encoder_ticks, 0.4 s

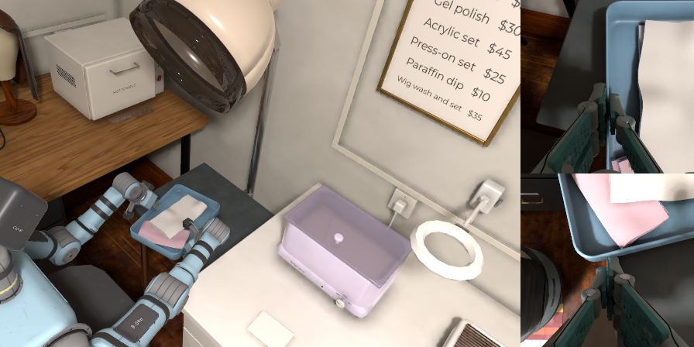R joints 59 -20 32 16 -85 106, 517 78 660, -1 45 -89, 100 0 -1, 0. L joints 34 9 82 1 -84 11, 572 313 661, 53 13 -84, 24 -97 0, 2. Torso joints 133. Camera -64 -542 1780, 62 43 -66, 66 -74 14
2716,1821,2411,2234,1085,3257,0,2432,2156,2985,2060,1096,2173,2,133

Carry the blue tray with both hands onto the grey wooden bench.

2694,1831,2506,2301,1030,3255,0,2455,2170,3033,2072,1024,2177,0,133
